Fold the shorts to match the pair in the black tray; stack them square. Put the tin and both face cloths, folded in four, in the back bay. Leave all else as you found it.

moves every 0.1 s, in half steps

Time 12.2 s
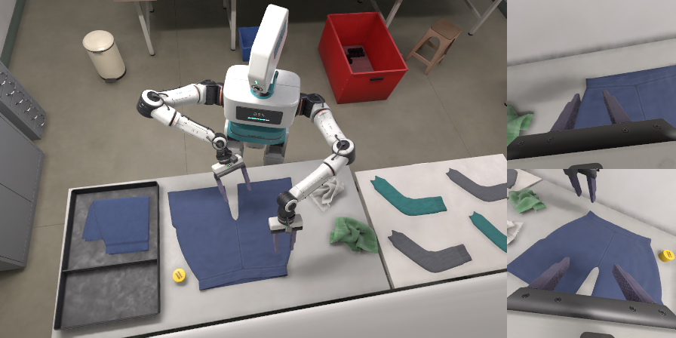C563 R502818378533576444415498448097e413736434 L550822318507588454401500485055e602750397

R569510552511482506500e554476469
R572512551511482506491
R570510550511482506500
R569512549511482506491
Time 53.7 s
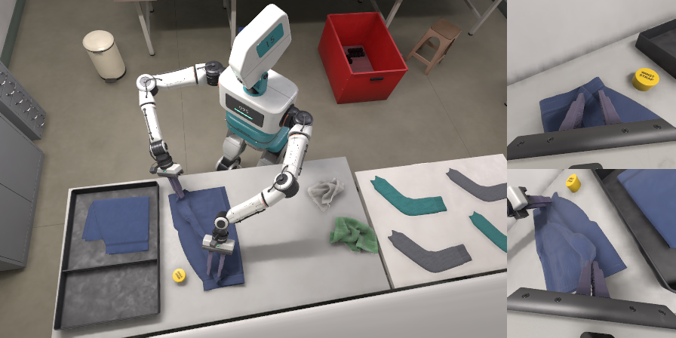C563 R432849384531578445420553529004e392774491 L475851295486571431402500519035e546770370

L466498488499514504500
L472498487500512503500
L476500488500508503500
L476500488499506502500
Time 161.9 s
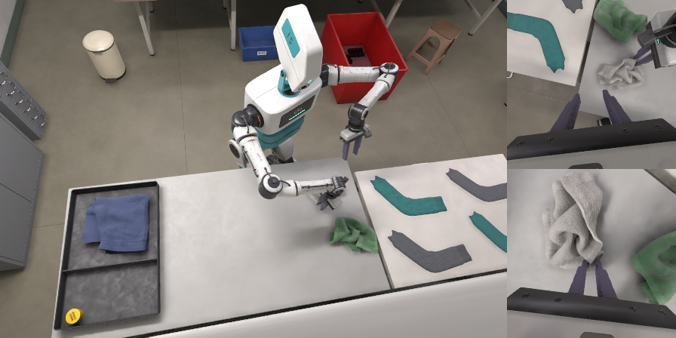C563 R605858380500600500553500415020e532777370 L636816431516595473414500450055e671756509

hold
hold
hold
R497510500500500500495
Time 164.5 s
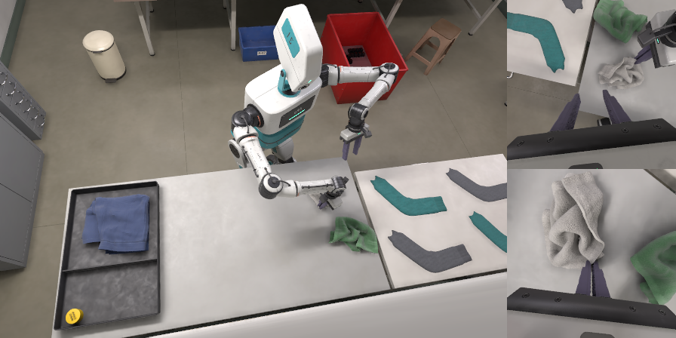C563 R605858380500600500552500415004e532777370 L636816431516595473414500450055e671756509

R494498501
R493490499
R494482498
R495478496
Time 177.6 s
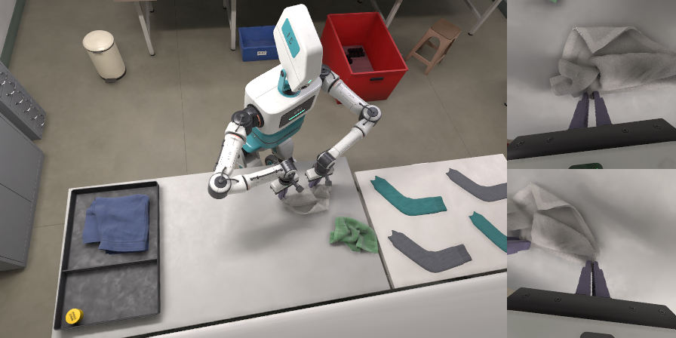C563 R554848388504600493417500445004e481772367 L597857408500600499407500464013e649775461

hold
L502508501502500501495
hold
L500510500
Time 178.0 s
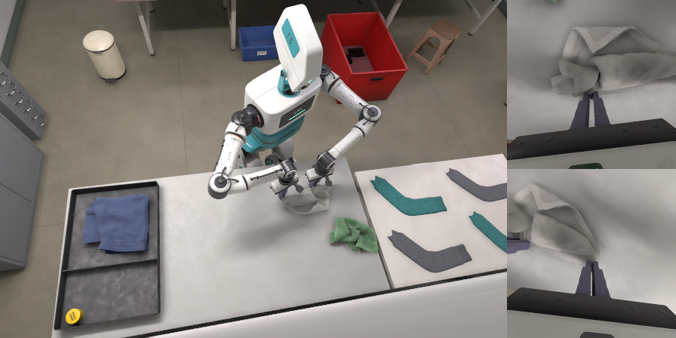C563 R554848388504600493417500445004e481772367 L597857408500600499407500464010e649775461

hold
L502510501500500500497
L502510501500500500497
hold
hold
hold
hold
hold
L502508501
hold
L502510501
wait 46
L500504503
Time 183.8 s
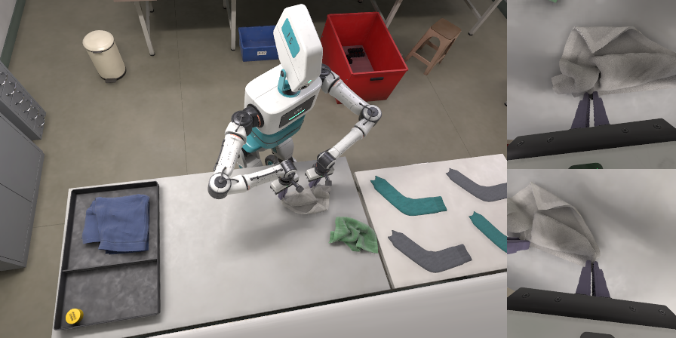C563 R554848388504600493417500445004e481772367 L597857408500600499407500464009e649775461

L499498507
L500490510
L501484511503502500500
L501480511
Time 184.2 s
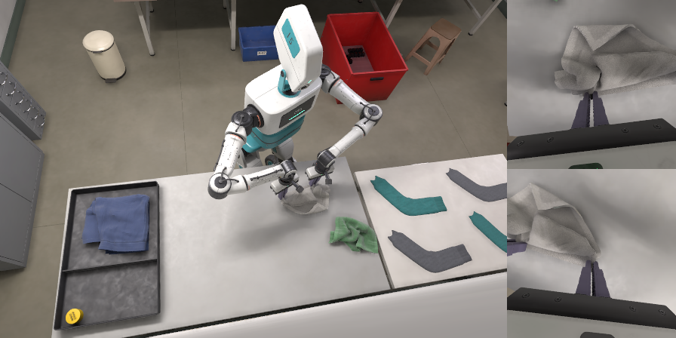C563 R554848388504600493417500445004e481772367 L597855410500600500407500464008e650773461

L498478512
L498478512
L500480510
L500482510
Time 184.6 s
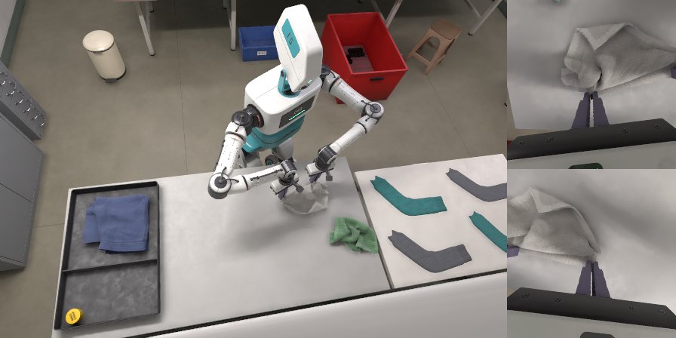C563 R554848388504600493417500445004e481772367 L596850413500600500406500465008e651771463

L499486507
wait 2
L500500500
hold
R500498500 L500498500
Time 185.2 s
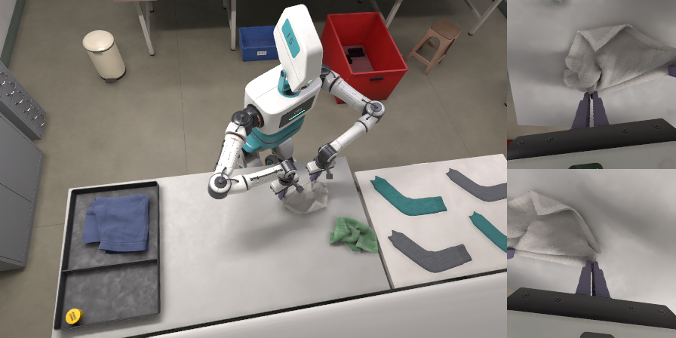C563 R554848388504600493417500445004e481772367 L596848413500600500406500465008e652770463

R500490500 L500490500
R500480500501502498500 L502480501500498503500
R502468501506502499500 L504470501500494503500
R506458499507502501500 L504460501499494502500
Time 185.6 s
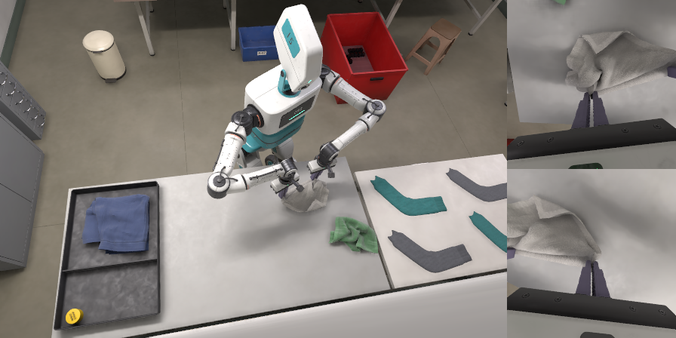C563 R555844388505600495416501445004e480770367 L596844414499600500407499463008e652768464

R507450498507502501500 L507448501497492503500
R510444500507502501500 L512442502499490504500
R511442499507502501500 L512442502499492504500
R514442499508502499500 L514444501499492504500
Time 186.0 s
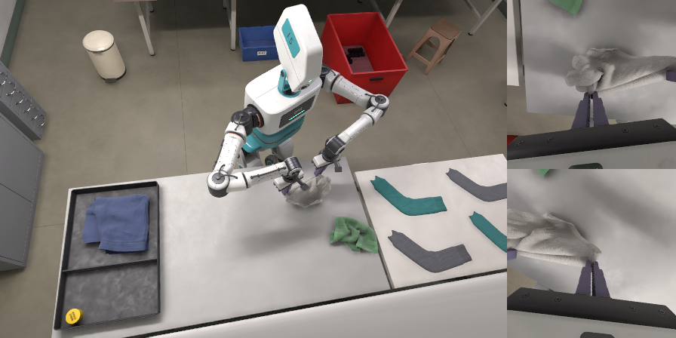C563 R557832388505600500416504446004e481766367 L599832414496600498410496457007e655763468

R520444498506500499500 L516444503499490504500
R524444496503498500500 L522444502497490503500
R528446494503496497500e524470499 L526446503499490502500
R532448495503496497500e523472498 L529448503499488502500
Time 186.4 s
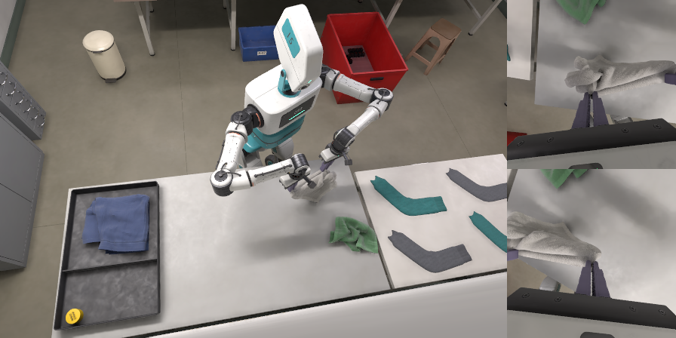C563 R562819387506600504417507445004e486761367 L603819414494600497413493451007e658757472

R535450495501496496500 L528448500499488502500
R537450496501496496500 L533450501500490503500
R537448496503496497500 L532448503499490504500
R535448495 L532448503497490503500
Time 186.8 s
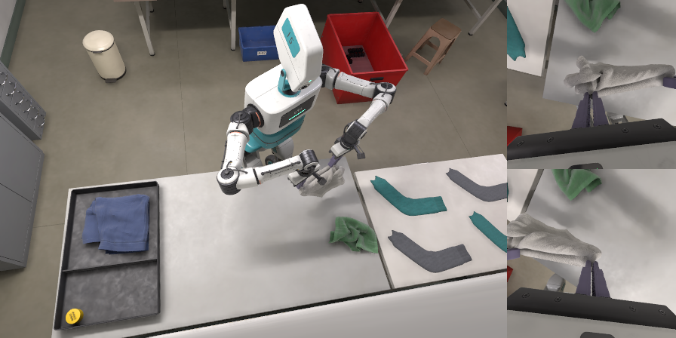C563 R570808386508600505419509442004e493756366 L610808415491599495418490444007e660753477

R534448497501498498500 L529448503499492502500e503472521
R531446497 L527448502500494500500
R529446496500498497500 L528446500
R529448496501498498500 L528446500500498500500
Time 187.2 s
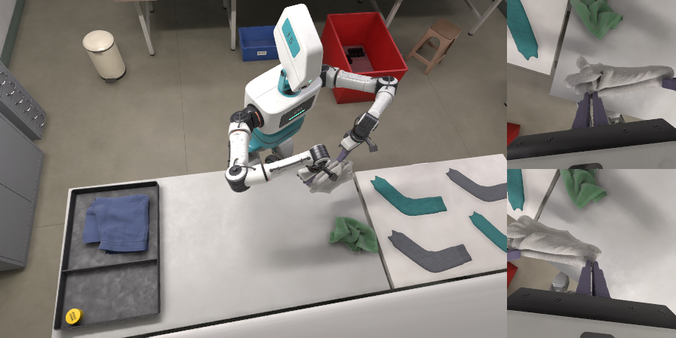C563 R577796385509599506420510441004e501751367 L616796415491599494421489440007e660748481

R530448499501498498500 L528446500
R530448499501498498500 L526448500499498502500
R525452498500498497500e524470512 L524454499
R523460498500498497500 L521460499500498500500
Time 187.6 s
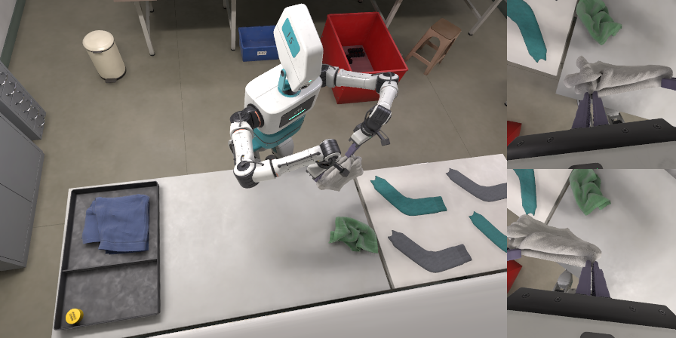C563 R583784385509599507421511439004e508745369 L622784415490599493421488439007e660744483

R517470498 L514470499e493480505
R511480499e509484508 L510480498500498500500e494480508
R506490499501498498500e503488505 L506490499
Re499496502
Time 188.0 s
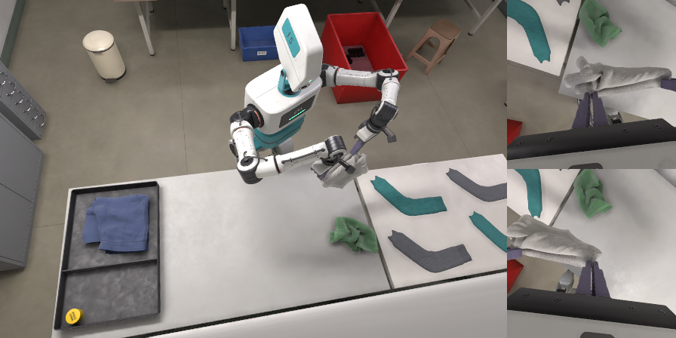C563 R586780384510599507422512439004e510741371 L624780415490599493422488439007e658740484

hold
hold
hold
hold
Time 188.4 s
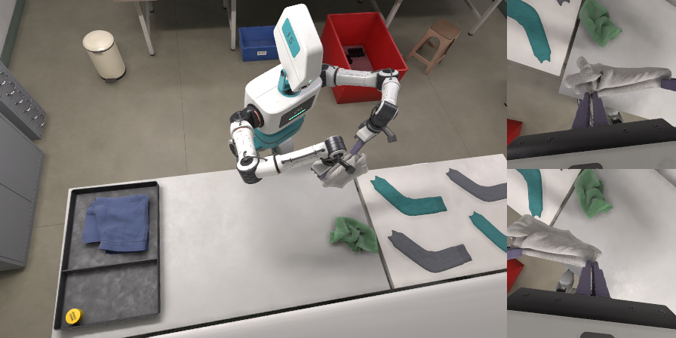C563 R586780384510599507422512438004e510741371 L624780415490599493422488439007e658740484

hold
hold
hold
hold
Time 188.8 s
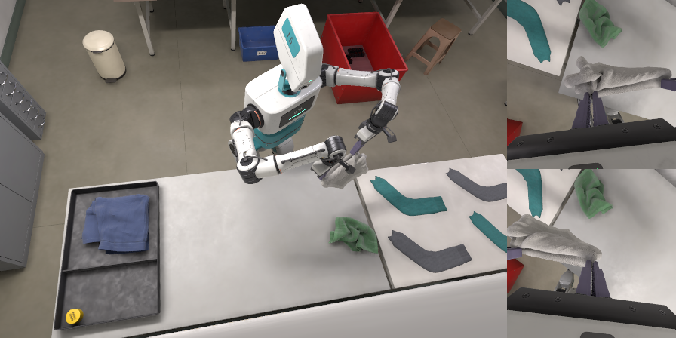C563 R586780384510599507422512438004e510741371 L624780415490599493422488439007e658740484

hold
hold
B500500499
B500500492
B499500481
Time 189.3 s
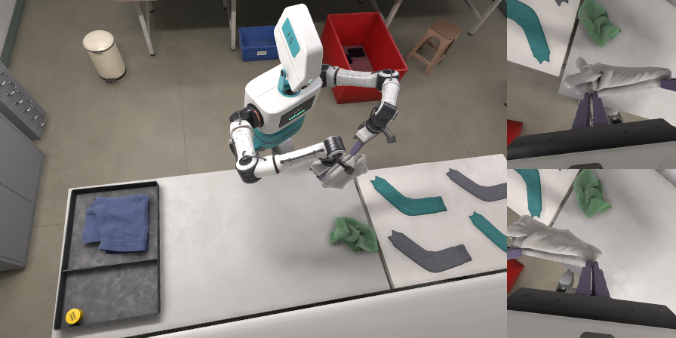C563 R584780384510599507421512440004e509741371 L623780413490599493421488440007e658740483

B498500469
R497498497 B498500458
B498500449
R498500499 L498500499 B497500440
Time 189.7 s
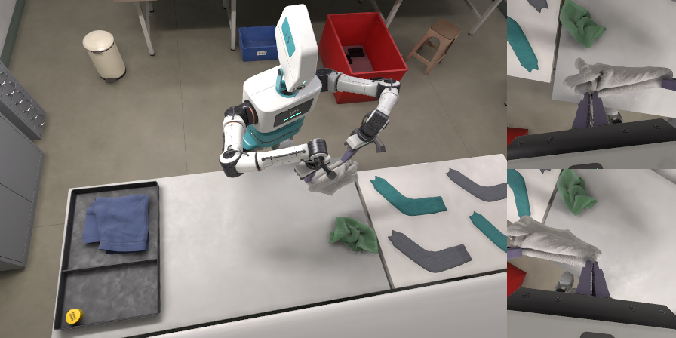C563 R568780379511599505414512451004e494741377 L611780403489599495414488451007e656740469

B497500433
R497500500500502500500 L497498500 B496500429
B496501426
B496501424
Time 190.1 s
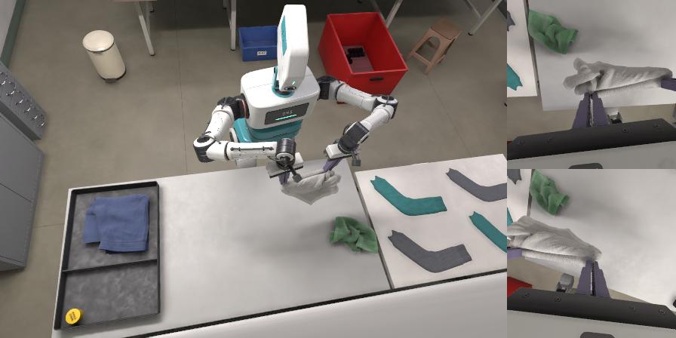C563 R542780377512599503405512472004e470741391 L589780391488599497405488472007e648740446

B497500424
B497500427
B497500432
B497500438
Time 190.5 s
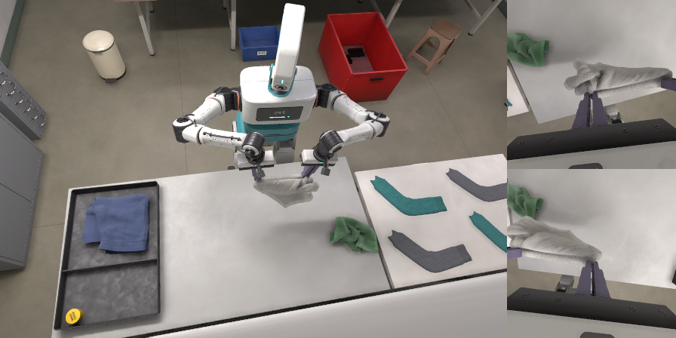C563 R517780381513599500401513493004e449741410 L566780384488599500401488493006e635740424

B497500446
B498500455
R503500500 B499500465
L503500500 B499500476
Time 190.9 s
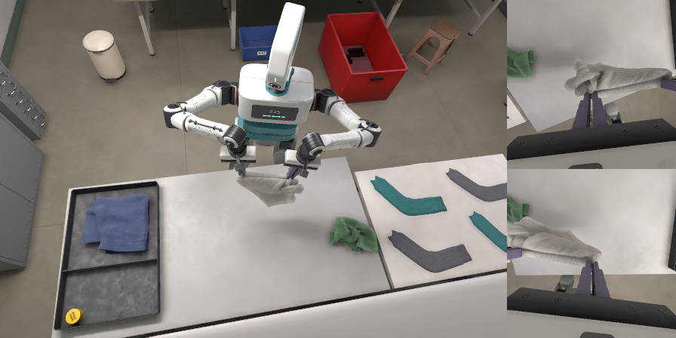C563 R503780386512599498401513506004e438741425 L552780383488599502401488506006e624740412

B499500488
L503500500
hold
R501500498
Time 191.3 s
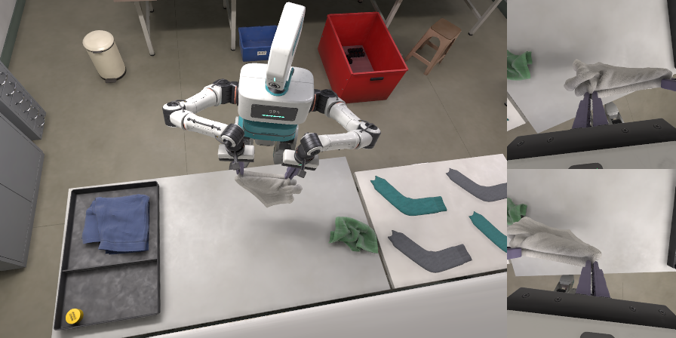C563 R502780386512599498401512507004e437741428 L551780383488599502401488507006e622740411

hold
hold
hold
hold
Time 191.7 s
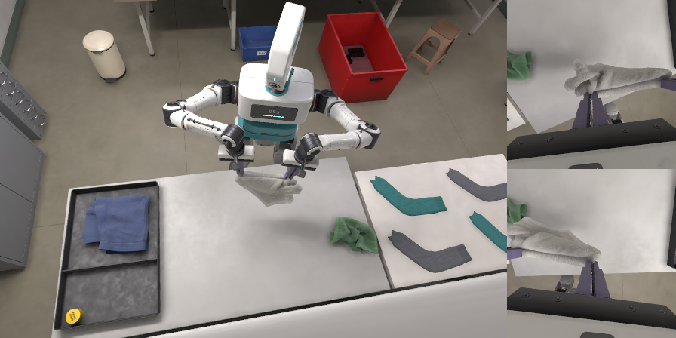C563 R502780386512599498401512507004e437741427 L551780383488599502401488507006e623740411

hold
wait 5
R502492494494500501500 L501494493500500500505
R504482485489496501500 L503488484500500500515e493486505
R509472474483494502500 L504484480
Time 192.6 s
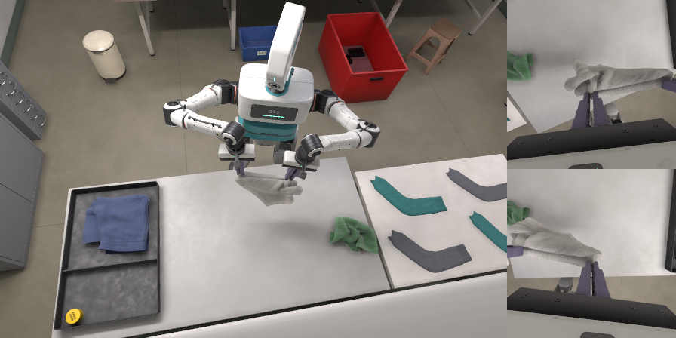C563 R502777384512599493401512504004e437740428 L551778380488599502401488507018e622739411

R511464465476492501500 L504484480500500500526
R509460458473492501500 L503490487496498502500
R508460452473494501500 L504498495491498505508
R512458448475494502500 L515506504485496506500
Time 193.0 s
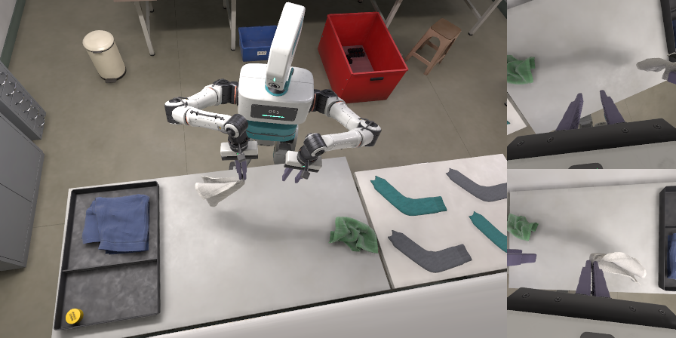C563 R504768374512596475401511497004e439737428 L552776378485599497401486506042e623738412

R512456445473494504500 L523516513482492509509
R509462448475496502500 L520522519480492512500
R508468455477496502500 L513526521480494512503
R506474464486498501500e512486502 L503532518479498513500
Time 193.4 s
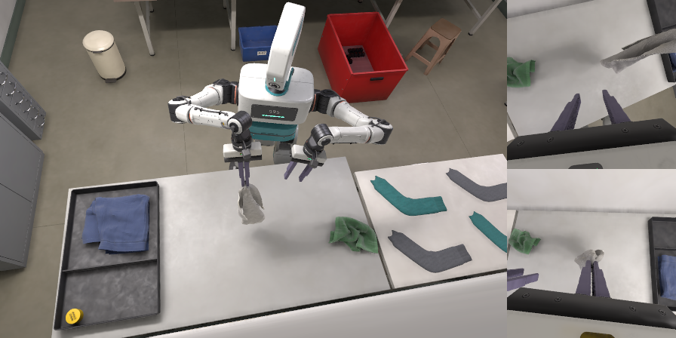C563 R506760363511591459401508492004e443734427 L556782382478596480402478504054e637742417

R503480474 L496540515479498516504
R504486480 L493550512482500516500
R500490484 L491554511483500514500
R499494489 L491546511484500513500
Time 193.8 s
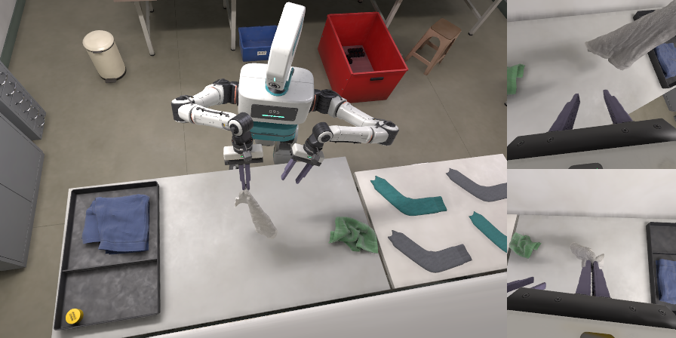C563 R507757359511590459401508492004e446732427 L554792385467588466406468508058e647749421

R501496496499498502500 L494534508488500508500
L497518503495500503500
L499506502499500502503
hold
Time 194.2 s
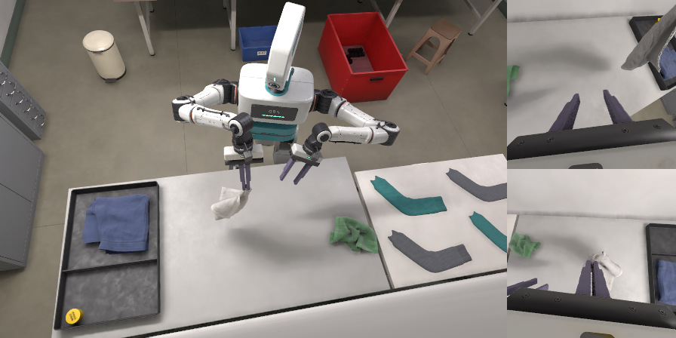C563 R507757359510590458401508491004e447732427 L554796386464586463407465509058e650753423

hold
hold
hold
hold
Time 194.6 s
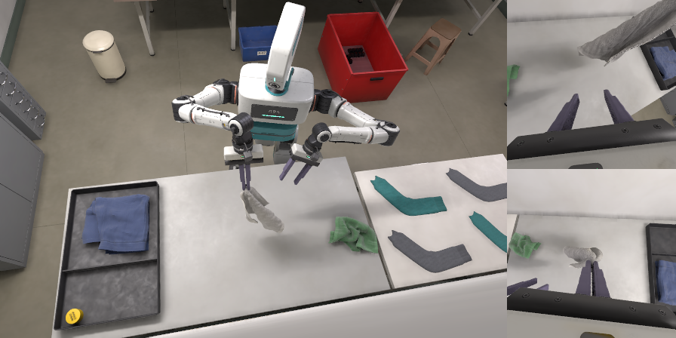C563 R507757359511590458401508491004e447732427 L554796386464586463407465509061e650753423

hold
hold
hold
hold
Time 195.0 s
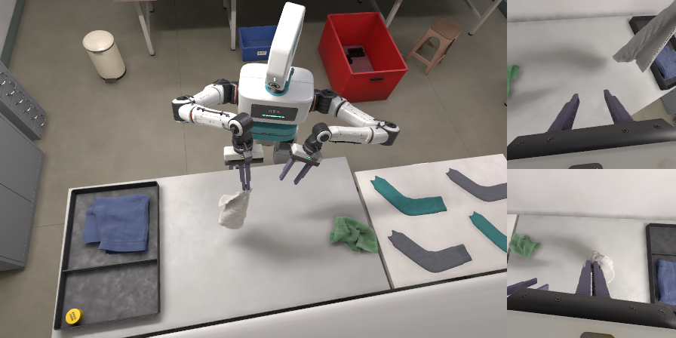C563 R507757359511590458401508492004e447732427 L554796386464586463407465509061e650753423

hold
hold
hold
hold
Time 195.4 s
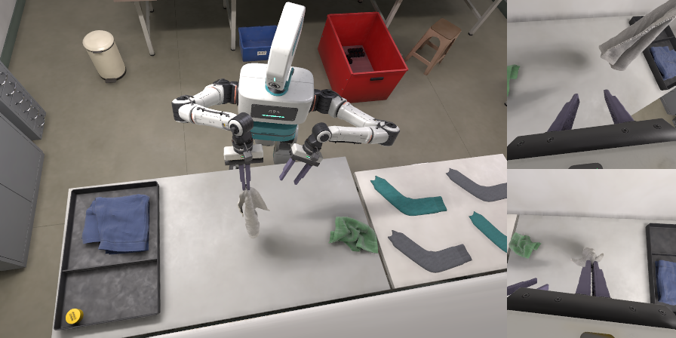C563 R507757359511590458401508492004e447732427 L554796386464586463407465509061e650753423

hold
hold
hold
hold
